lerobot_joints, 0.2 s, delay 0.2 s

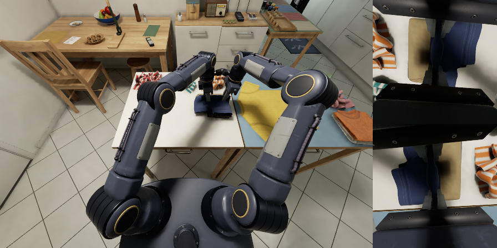R joints 9 47 16 64 -22 74 -80, 593 -214 887, -3 17 -98, 100 0 -3, 10. L joints -29 72 4 35 -12 80 -57, 593 -124 886, -4 -17 -99, -100 1 4, 11. Torso joints 440. Base. Head 0 56. Camera 45 -1 1442, 56 0 -83, 0 -100 0
{"right_j1.pos": 8.8, "right_j2.pos": 47.2, "right_j3.pos": 15.6, "right_j4.pos": 63.5, "right_j5.pos": -22.2, "right_j6.pos": 73.9, "right_j7.pos": -80.5, "right_grip.pos": 9, "left_j1.pos": -28.9, "left_j2.pos": 72.4, "left_j3.pos": 3.7, "left_j4.pos": 34.7, "left_j5.pos": -11.6, "left_j6.pos": 80.1, "left_j7.pos": -57.0, "left_grip.pos": 10, "t1.pos": 440.4, "forward.pos": 0.0, "left.pos": 0.0, "turn_left.pos": 0.0, "pan.pos": -0.1, "tilt.pos": 56.1}

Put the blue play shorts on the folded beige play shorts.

{"right_j1.pos": 8.6, "right_j2.pos": 50.2, "right_j3.pos": 15.3, "right_j4.pos": 59.6, "right_j5.pos": -22.8, "right_j6.pos": 73.2, "right_j7.pos": -81.4, "right_grip.pos": 5, "left_j1.pos": -28.2, "left_j2.pos": 76.0, "left_j3.pos": 3.2, "left_j4.pos": 28.9, "left_j5.pos": -12.2, "left_j6.pos": 80.6, "left_j7.pos": -58.2, "left_grip.pos": 5, "t1.pos": 440.3, "forward.pos": 0.0, "left.pos": -0.1, "turn_left.pos": 0.0, "pan.pos": -0.1, "tilt.pos": 56.1}
